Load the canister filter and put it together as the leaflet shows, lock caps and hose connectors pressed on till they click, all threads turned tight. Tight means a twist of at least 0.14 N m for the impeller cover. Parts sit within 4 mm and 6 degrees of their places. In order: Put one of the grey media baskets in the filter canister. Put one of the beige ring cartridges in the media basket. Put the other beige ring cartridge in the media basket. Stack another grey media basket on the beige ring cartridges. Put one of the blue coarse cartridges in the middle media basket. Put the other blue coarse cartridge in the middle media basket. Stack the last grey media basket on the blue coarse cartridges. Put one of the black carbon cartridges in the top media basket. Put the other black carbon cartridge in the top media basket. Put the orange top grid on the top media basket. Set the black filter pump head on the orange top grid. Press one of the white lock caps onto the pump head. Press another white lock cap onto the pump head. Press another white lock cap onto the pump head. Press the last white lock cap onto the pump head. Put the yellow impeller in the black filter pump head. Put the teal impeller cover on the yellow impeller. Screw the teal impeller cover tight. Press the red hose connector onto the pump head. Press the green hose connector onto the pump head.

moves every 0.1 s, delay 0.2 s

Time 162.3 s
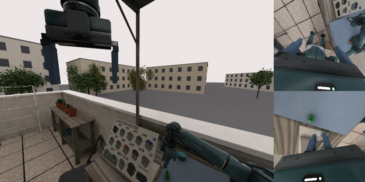C508 R539619361483599502495501400022e596584305 L471505303499600500596501528110e443482240

R549488494500456500500e521481489
R550493494500455500500e520480488
R550494494500455500500e517483488
R551494494500454499500
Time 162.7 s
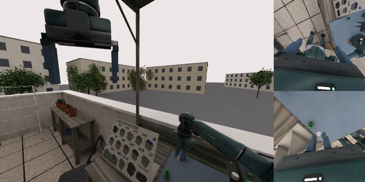C508 R560609358486599491554500416022e604575302 L471505303499600500596501528110e443481240

R551494495500454499500
R551494495500455500500
R551494495500455500500
R551494495501454500500
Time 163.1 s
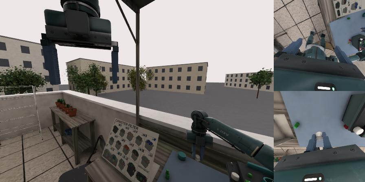C508 R582606355496599484595499470022e611568297 L471505303499600500596501528110e443481240

R551495496501454500500
R551497497500454500500
R549499497500456499500
R541501497500463499500
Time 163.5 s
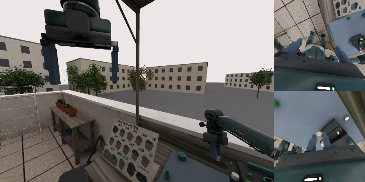C508 R605604353507599485593499538022e616564290 L471505303499600500596501528110e443481240

R530502498500472500500
R516502499500485500500
hold
hold
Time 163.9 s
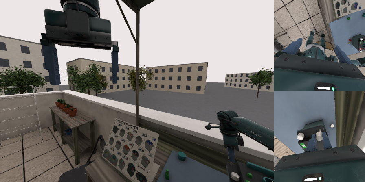C508 R622604352515598490563499577022e621560284 L471505303499600500596501528110e443481240

R499500501500500500500
hold
R500504500
R500509500
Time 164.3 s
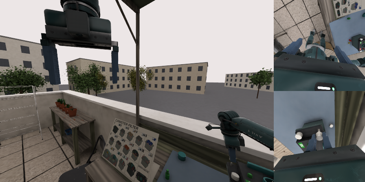C508 R622604352515598490562499578022e621560284 L471505303499600500596501528110e443481240

R500511500
R500511500
R500512500
R500513499
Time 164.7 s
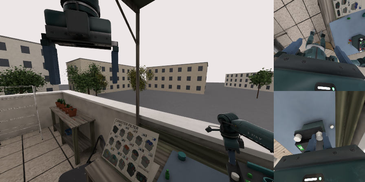C508 R622608352515598490562499578022e621560283 L471505303499600500596501528110e443481240

R500514499
R501515499
R501516499
R501515499
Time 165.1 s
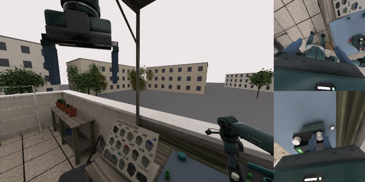C508 R622611352515598491562498578022e622561283 L471506303499600500596501528110e443482241

R501511499
R501507500
R501502500
R500498500
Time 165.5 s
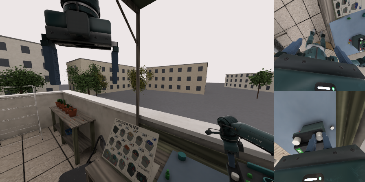C508 R622611352515598491562498578022e622561283 L471506303499600500596500528110e443481241

hold
hold
hold
R500497500500500500511
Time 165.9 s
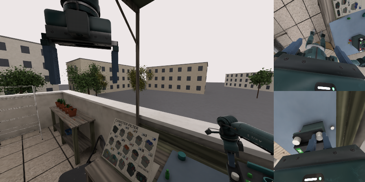C508 R622611352515598490562498578022e621561283 L471505303499600500596501528110e443481240

hold
hold
hold
R500501500
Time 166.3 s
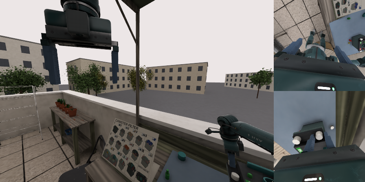C508 R622610352515598490562498578033e621561283 L471505303499600500596501528110e443482240

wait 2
R500485500
R500468500
R500456500
R500453500
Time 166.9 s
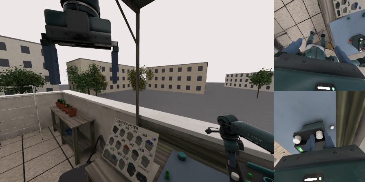C508 R622608352515598490562498578033e621560283 L471505303499600500596501528110e443481240

R500463500e497491508
R499475500499499500500e498485504 Le499499499
R500482500e500484501 Le500501500
R501490500e499491500
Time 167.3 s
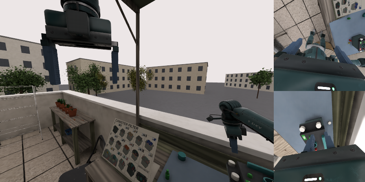C508 R622590352515598490562498578033e620558286 L471506303499600500596501528110e443481240

Re500498499
R500500500
hold
R500500500501501500500
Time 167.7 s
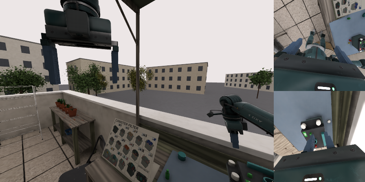C508 R622585352515598489562499579033e619553287 L471505303499600500596501528110e443481240

R502500501501504500500
R509498504503512501500
R517497508505523501500
R524497509507533501500
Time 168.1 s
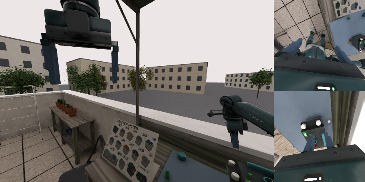C508 R622584352514598490564498577033e619553287 L471505303499600500596501528110e443482240

R530497509508541501500
R533498507507546502500
R533501504506546503500
R531503501505543503500
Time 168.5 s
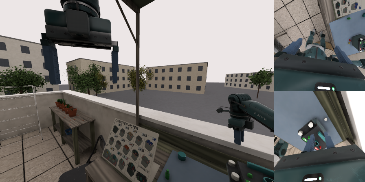C508 R632583355509599494592494538033e618553288 L471505303499600500596501528110e443482240

R525503499504537502500
R518503498502527501500
R510502499501515501500
R504501500501506500500
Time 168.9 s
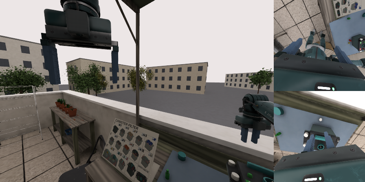C508 R646584356502600499596498473033e617552291 L471505303499600500596501528110e443481240

hold
hold
hold
R500518500499502500506
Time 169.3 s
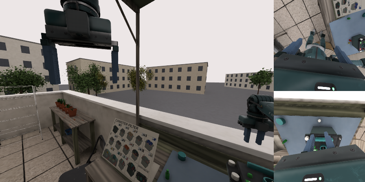C508 R649584355501600500591499460033e616552291 L471505303499600500596501528110e443481240

R500536500499505500500
R500548499500506500500
R499554499501507501500
R500557499500508501500
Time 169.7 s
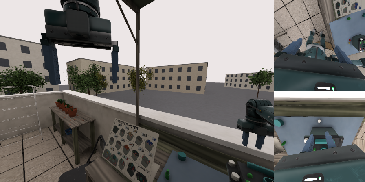C508 R649592355502600499590498457039e618554289 L471505303499600500596501528110e443481240

R500557500500508500500
R499557501500508500500
R500555500500507500500
R500545500500506500500
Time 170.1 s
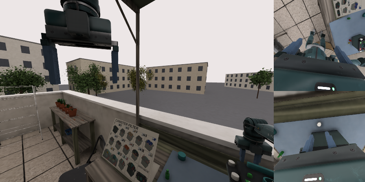C508 R648617355501600499585499447039e619560286 L471505303499600500596501528110e443481240

R500533499501505500500
R499517500
R500504500
hold
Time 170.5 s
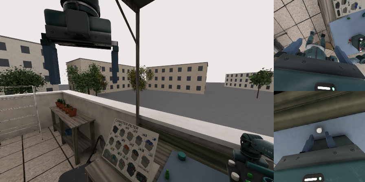C508 R648637355501600500579499439039e617566289 L471505303499600500596501528110e443481240

hold
R500513500
R501526501
R500527501
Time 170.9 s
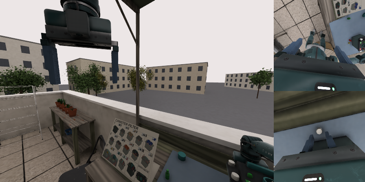C508 R649639355501600500579499439039e617566289 L471505303499600500596501528110e443481240

R500520500
R500510499
hold
R500500500
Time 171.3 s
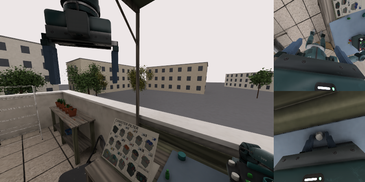C508 R648649355501600500579499439039e614572292 L471505303499600500596501528110e443481240

hold
R500500500500501499461
hold
R501500500499500500500
hold
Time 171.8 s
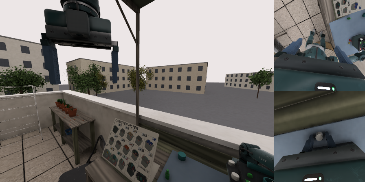C508 R648650355502600500579499438036e614572292 L471505303499600500596501528110e443481240

hold
hold
hold
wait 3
R499501500
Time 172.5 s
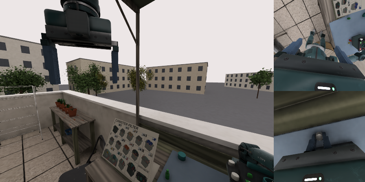C508 R649650355502600499579498438022e613572293 L471505303499600500596501528110e443481240

hold
hold
R499491500
R499480500
R501465500
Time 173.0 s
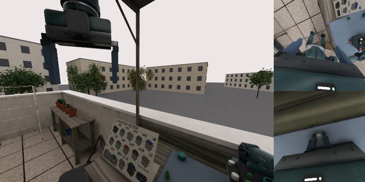C508 R648649355502600499579498438022e613572293 L471505303499600500596501528110e443481240

R500454500
R501447498500502500500
R502444496500504500500
R503443493500509501500
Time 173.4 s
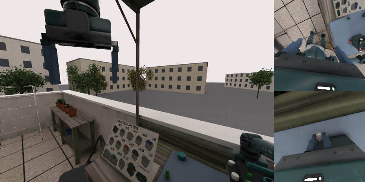C508 R648632355502600499578498438022e617565289 L471505303499600500596501528110e443482240

R504445488500515500500
R507447482500523500500
R509450477500530500500
R511460472499536500500
